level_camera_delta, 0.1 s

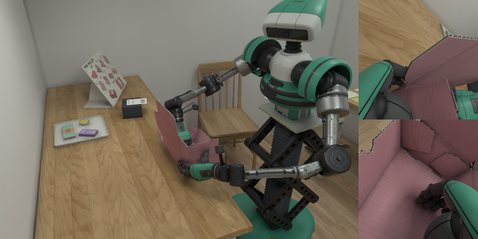R 9 738 1070, 0 100 0, 34 0 -94, 68, tips 15 7 125, 21 90 125, 5 89 125, -12 93 122, -27 91 108. L 40 660 917, -18 13 98, 92 -33 21, 96, tips 15 13 123, 21 -104 125, 4 -107 125, -12 -107 122, -28 -104 102. Base. Camera 1605, -1 47 88, 100 2 0

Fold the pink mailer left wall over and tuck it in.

R499515504502500500506t500495500i500501500m500502501r500500500l499503499 L504499518501490497500t500500501i500497499m500500500r500500500l500500500 B500500500
